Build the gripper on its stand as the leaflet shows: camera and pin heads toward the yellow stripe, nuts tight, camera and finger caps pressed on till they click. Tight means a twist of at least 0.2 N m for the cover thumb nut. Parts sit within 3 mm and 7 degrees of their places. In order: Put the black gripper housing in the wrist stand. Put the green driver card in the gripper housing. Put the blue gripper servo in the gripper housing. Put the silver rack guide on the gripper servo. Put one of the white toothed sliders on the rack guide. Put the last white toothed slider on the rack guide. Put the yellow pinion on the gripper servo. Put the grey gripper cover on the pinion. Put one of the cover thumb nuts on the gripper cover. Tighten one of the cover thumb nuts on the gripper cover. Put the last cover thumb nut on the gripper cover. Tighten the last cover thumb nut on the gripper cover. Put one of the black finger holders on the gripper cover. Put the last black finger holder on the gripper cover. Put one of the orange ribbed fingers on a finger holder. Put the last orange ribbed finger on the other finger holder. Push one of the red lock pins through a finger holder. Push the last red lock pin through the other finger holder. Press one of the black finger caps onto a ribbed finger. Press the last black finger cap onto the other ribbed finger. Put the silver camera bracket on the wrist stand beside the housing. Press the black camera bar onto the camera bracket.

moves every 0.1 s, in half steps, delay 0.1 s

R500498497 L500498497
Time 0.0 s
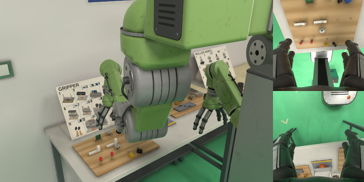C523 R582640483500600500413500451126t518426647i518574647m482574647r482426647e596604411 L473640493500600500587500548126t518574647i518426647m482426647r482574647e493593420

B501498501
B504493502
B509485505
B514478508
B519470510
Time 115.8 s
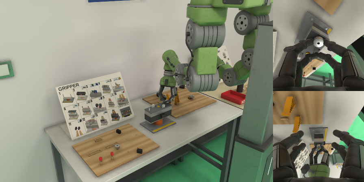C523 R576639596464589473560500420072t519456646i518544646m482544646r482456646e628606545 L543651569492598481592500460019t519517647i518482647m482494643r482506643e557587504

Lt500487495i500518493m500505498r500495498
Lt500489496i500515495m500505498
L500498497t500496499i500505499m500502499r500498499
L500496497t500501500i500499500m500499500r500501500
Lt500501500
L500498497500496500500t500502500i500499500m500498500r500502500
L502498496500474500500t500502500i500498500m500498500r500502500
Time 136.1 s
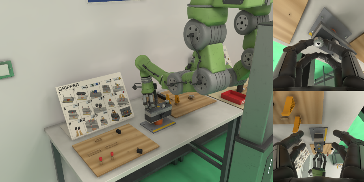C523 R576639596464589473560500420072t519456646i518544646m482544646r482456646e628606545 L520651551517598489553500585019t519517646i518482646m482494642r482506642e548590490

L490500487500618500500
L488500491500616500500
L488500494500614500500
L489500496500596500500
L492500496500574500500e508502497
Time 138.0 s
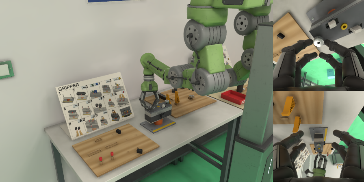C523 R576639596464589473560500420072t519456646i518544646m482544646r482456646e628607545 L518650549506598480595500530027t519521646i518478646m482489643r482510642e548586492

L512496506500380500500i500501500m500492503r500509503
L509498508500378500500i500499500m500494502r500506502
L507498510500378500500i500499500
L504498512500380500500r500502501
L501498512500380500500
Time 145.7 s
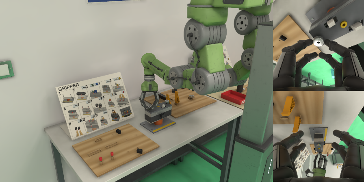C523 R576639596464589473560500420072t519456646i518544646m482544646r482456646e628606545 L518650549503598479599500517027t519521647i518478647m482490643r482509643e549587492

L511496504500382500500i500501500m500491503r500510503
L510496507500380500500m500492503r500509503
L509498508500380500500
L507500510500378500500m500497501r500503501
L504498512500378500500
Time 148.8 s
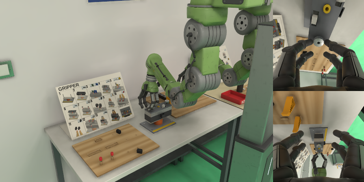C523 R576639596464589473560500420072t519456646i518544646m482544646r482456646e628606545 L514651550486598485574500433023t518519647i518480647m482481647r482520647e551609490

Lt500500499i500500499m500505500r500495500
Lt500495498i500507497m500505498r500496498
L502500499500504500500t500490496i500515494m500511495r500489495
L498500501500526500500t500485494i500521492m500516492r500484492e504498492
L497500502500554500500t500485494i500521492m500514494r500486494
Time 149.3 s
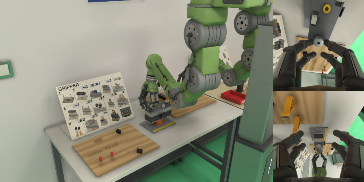C523 R576640596464589473560500420072t519456646i518544646m482544646r482456646e628606545 L514651550486598485572500431020t518518646i518482646m482491644r482509643e552609490

L496498505500584500500m500509496
L497500510500606500500r500492497
L498500511502618499500i500521492
L501500512502622499500
L504500512501620502500
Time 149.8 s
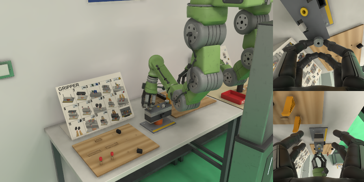C523 R576640596464589473560500420072t519456646i518544646m482544646r482456646e628606545 L513651553480598501495500400019t518517646i518482646m482494642r482506642e554610483

L508498511501620502500
L510498510500620500500
L512500509500620500500
L514500505500620500500
L516498501500622500500
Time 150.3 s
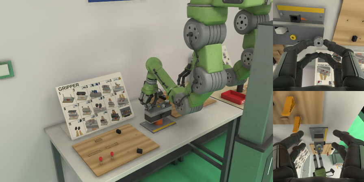C523 R576640596464589473560500420072t519456646i518544646m482544646r482456646e628606545 L515651557490598518410500456019t518517646i518482646m482494642r482506643e555610479

L516500498500622500500
L516500495500620500500
L514498492500620500500
L513498490500620500500
L510500487500622500500
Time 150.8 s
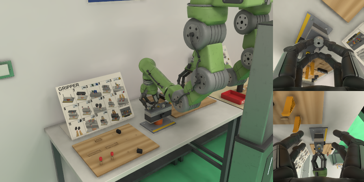C523 R576640596464589473559500420072t519456646i518544646m482544646r482456646e628606545 L519651556512598517418500558019t518518646i518482646m482494642r482506643e551606482

L509500486500622500500
L505500484500620500500
L502498483500620500500
L499498483500620500500
L498500484500622500500
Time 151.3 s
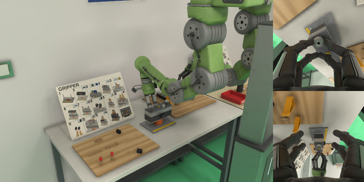C523 R576640596464589473560500420072t519456646i518544646m482544646r482456646e628606545 L521651552520598498512500599019t518518646i518482646m482494642r482506643e548597489

L493500485500622500500
L490498487500622500500
L489498488500620500500
L488500491500616500500
L489500496500600500500
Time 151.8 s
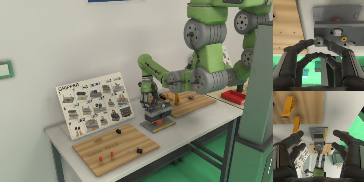C523 R576640596464589473560500420072t519456646i518544646m482544646r482456646e628606545 L518651549507598481593500537019t519517646i518482646m482494642r482506643e549589492

L492498496500576500500
Re498502501 L496498498502542499500e503482498
L499500498
L500500497500502500500
hold
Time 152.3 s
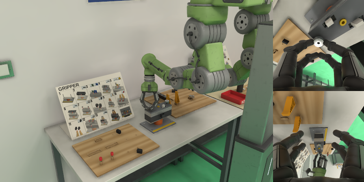C523 R576639596464589473560500420072t519456646i518544646m482544646r482456646e628606545 L516651549499598480600500492019t519517646i518482646m482494642r482506643e550586491

hold
L502498499t500489496i500516494m500506497r500494497
Lt500496499i500506498m500502499r500498499
L500496497t500501500i500499500m500499500r500501500
L500496497500496500500t500501500i500499500m500499500r500501500
L503498498500474500500t500502500i500499500m500498500r500502500
L507498500500446500500t500502500i500498500m500498500r500502500
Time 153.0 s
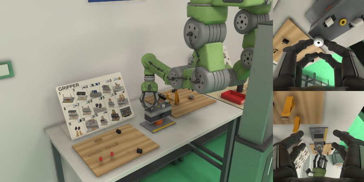C523 R576639596464589473560500420072t519456646i518544646m482544646r482456646e628606545 L517651549499598479600500495023t519520647i518480647m482493643r482508643e549586492

L511496502500414500500t500503500i500497500m500497500r500503500
L512496503500392500500t500501499
L512496506500382500500i500500499m500493502r500507502
L512498506500380500500t500499500i500501500m500491503r500508503
L509498508501380502500m500491503r500508503
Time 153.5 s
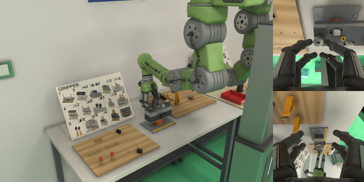C523 R576640596464589473560500420072t519456646i518544646m482544646r482456646e628606545 L520650550515598485569500572028t519522646i518478646m482487644r482513644e547591491

L506498511501380502500m500494502r500506502
L504498512500378500500m500496501r500504501
L501500512502378499500
L496500511502380499500
L494500509500380500500
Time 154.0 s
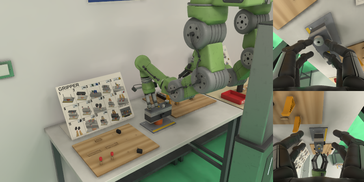C523 R576639596464589473560500420072t519456646i518544646m482544646r482456646e628606545 L521650554519598507470499595027t519521647i518479647m482479646r482521646e550602485

L492500509500378500500
L490500507500378500500r500501500
L488498504500378500500
L487498502500378500500
L487500500500378500500
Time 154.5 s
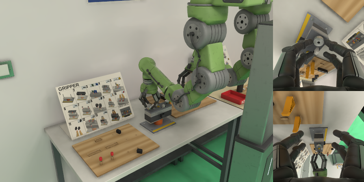C523 R576639596464589473560500420072t519456646i518544646m482544646r482456646e628606545 L517650557503598520402499519027t519521647i518479647m482479646r482522646e554608479

L486500495500380500500
L488498491500380500500
L490498490501380502500
L492498489501378502500
L493500488500378500500
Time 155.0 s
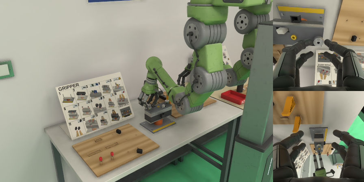C523 R576639596464589473560500420072t519456646i518544646m482544646r482456646e628606545 L514650555483598513437499423027t519521647i518479647m482479646r482522646e555610480

L496500485502380499500
L499502483500378500500
L502502483500380500500
L505500486500384500500
L506500488500400500500
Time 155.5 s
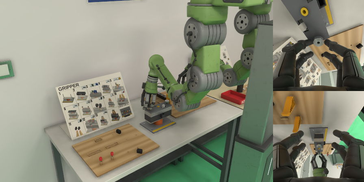C523 R576640596464589473560500420072t519456646i518544646m482544646r482456646e628606545 L513651551481598492538500407027t519521647i518479647m482479646r482522646e553609488

L506500491500424500500
L505500494500458500500
hold
hold
hold
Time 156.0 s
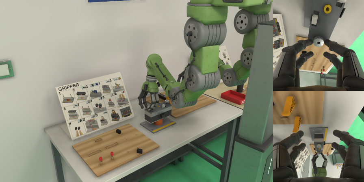C523 R576639596464589473560500420072t519456646i518544646m482544646r482456646e628606545 L514651550486598484575500434027t519521647i518479647m482479646r482522646e551608490

Lt500495500i500506500m500504500r500496500
L499500498
Lt500495500i500503500m500504500r500496500
L500502497t500500499i500500499m500504500r500495500
Lt500500499m500504500
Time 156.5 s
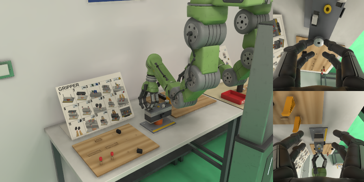C523 R576640596464589473560500420072t519456646i518544646m482544646r482456646e628606545 L514651550486598485575500434022t519519647i518481647m482483646r482517646e551609490

L500500497500504500500t500497499i500504499m500501500r500499500
L498500501500526500500t500492498i500512497m500507497r500494497
L497500502500554500500t500487496i500519493m500513494r500487494
L495500506500584500500t500484494i500522491m500516492r500483492
L494500509500608500500m500511495r500488495
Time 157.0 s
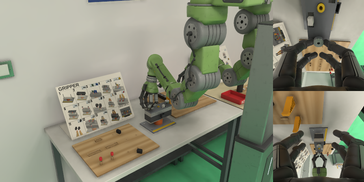C523 R576640596464589473560500420072t519456646i518544646m482544646r482456646e628606545 L513651551482598490548500412019t519517647i518482647m482494642r482506642e553610488

L498500511500618500500r500492497
L501498512500620500500
L504500512500620500500
L506500511502620499500
L510498510502620499500
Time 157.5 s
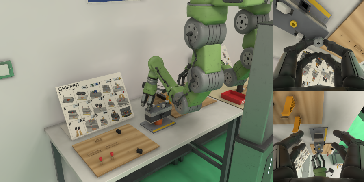C523 R576640596464589473560500420072t519456646i518544646m482544646r482456646e628606545 L513651555483598511446500416019t519517647i518482647m482494642r482506642e555611481

L513498508500620500500
L514500505501622502500
L514500502500622500500
L516498498500620500500
L516498495500620500500
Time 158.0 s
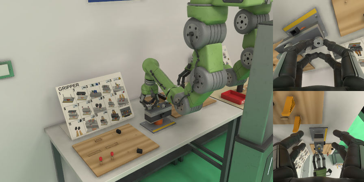C523 R576640596464589473559500420072t519456646i518544646m482544646r482456646e628606545 L517651557501598520400500507019t519517647i518482647m482494642r482506643e554610479

L515500493502620499500
L513500490500620500500
L512498486500622500500
L509498486500622500500
L506500485500620500500
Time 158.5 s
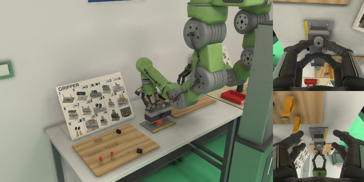C523 R576640596464589473559500420072t519456646i518544646m482544646r482456646e628606545 L520651554519598509459500591019t519517647i518482647m482494642r482506643e549604485

L502500483500620500500
L499498483500622500500
L498498484500622500500
L493500485500622500500
L492500486500620500500
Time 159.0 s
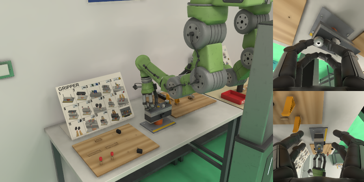C523 R576640596464589473560500420072t519456646i518544646m482544646r482456646e628606545 L520651550517598488560500580019t519517647i518482647m482494642r482506643e547594491

L489498488500622500500
L488498491500618500500
L491500494500600500500
L492500496500576500500
L495498496500542500500
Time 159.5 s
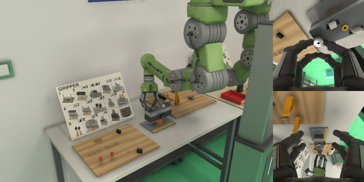C523 R576640596464589473560500420072t519456646i518544646m482544646r482456646e628606545 L517651549500598479600500500019t519517647i518482647m482494642r482506643e549589492

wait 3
Lt500492497i500511496m500504498r500496498
L500498497t500499500i500501500m500501500r500499500
Lt500501500i500499500m500499500r500501500
L502496499501496502500t500502500i500499500m500498500r500502500
L503496498500474500500t500502500i500498500m500498500r500502500
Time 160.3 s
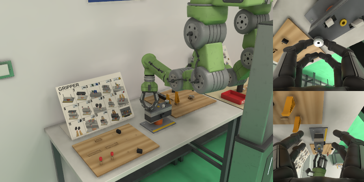C523 R576640596464589473560500420072t519456646i518544646m482544646r482456646e628606545 L517651549499598479600500494023t519519647i518480647m482493643r482507643e550589491

L507498500502446499500t500502500i500498500m500497500r500503500
L510498500502416499500i500497499m500497500r500503500
Re498502501 L512498503500394500500i500499500m500493502r500508502e490506500
L514496505500382500500m500491503r500509503
L510496507500378500500i500501500m500491503r500509503
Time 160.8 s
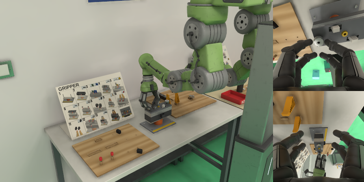C523 R576640596464589473560500420072t519456646i518544646m482544646r482456646e628607545 L519651549512598483583500556028t519521647i518478647m482487644r482513644e548591491

L509498508500378500500m500494502
L506498511500380500500r500504501
L504498512500378500500m500498501
L500500513500378500500
L497500512500378500500
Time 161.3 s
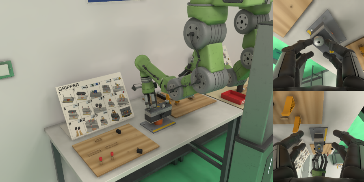C523 R576640596464589473560500420072t519456646i518544646m482544646r482456646e628607545 L521650553520598502490500599027t519521647i518478647m482479646r482521646e549601486

L496500511500380500500
L492498509500378500500
L490498507502378499500
L488498504500378500500
L488500501500378500500
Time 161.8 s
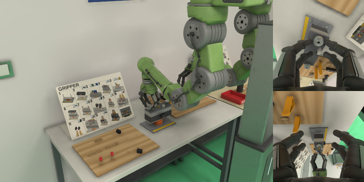C523 R576639596464589473560500420072t519456646i518544646m482544646r482456646e628607545 L518650556508598519408500538027t519521647i518478647m482479647r482521646e553608480

L486500498500378500500
L486500495500380500500
L487498492500378500500
L490498490501380502500
L490500487501378502500
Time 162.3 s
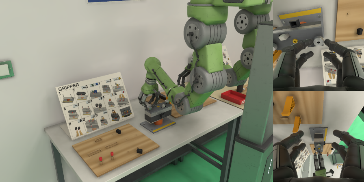C523 R576640596464589473560500420072t519456646i518544646m482544646r482456646e628607545 L514650556487598516423500437027t519521647i518478647m482479647r482521646e555611480

L495500486500378500500
L498500484500378500500
L501500484500378500500
L503502485500380500500
L505502486500382500500
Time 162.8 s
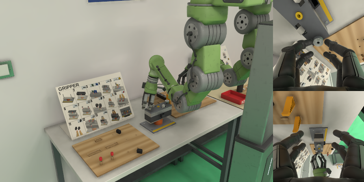C523 R576640596464589473560500420072t519456646i518544646m482544646r482456646e628607545 L513651552479598496519500402027t519521647i518478647m482479647r482521646e553610486

L506502488500400500500
L506500491500424500500
L502498493500458500500
hold
L500498497
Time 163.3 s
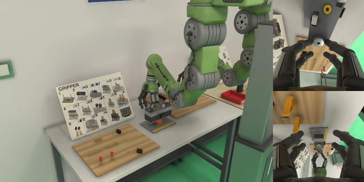C523 R576640596464589473560500420072t519456646i518544646m482544646r482456646e628607545 L514651550486598484576500435027t519521647i518478647m482479647r482521646e551609490

hold
Lt499496499i500503500m500503500r500498500
L502500499t499494499i500505500m500505500r500495500
L500502497t500494500i500505500m500505500
Lt500501500i500501500m500505500r500495500
L500500497t500501500m500505500r500495500
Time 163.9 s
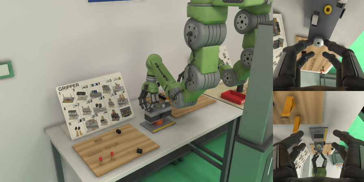C523 R576640596464589473560500420072t519456646i518544646m482544646r482456646e628607545 L514651550486598484576500435022t518519647i518480647m482483647r482517646e551609490

Li500500499m500505500r500495500
Lm500505500r500495500
Lt500492497i500512496m500509496r500491496
L500500497500504500500t500478490i500531486m500527484r500474485
L498500501500524500500t500467482i500545473m500539471r500462472
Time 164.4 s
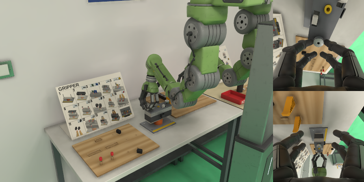C523 R576640596464589473560500420072t519456646i518544646m482544646r482456646e628607545 L514651550486598484576500435021t518518646i518481646m482493645r482508644e551609490

L497498502500550500500t500465479i500547467m500537470r500463471
L496498505502580499500
L496498508502602499500i500546468
L498498511500612500500
L501498512500614500500
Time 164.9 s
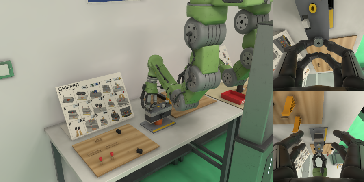C523 R576640596464589473560500420072t519456646i518544646m482544646r482456646e628607545 L513652552480598495524500403018t518517646i518483646m482496643r482505643e554611485

L504498512500612500500
L506498511500612500500
L509498508502614499500
L510498507502614499500
L514498505500614500500
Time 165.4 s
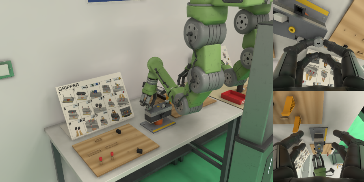C523 R576640596464589473560500420072t519456646i518544646m482544646r482456646e628607545 L514652556485598514430500429018t518517646i518483646m482496643r482505643e555612479

L514498502500612500500
L514498499500612500500
L516498498500612500500
L514498495500614500500
L514498492500614500500
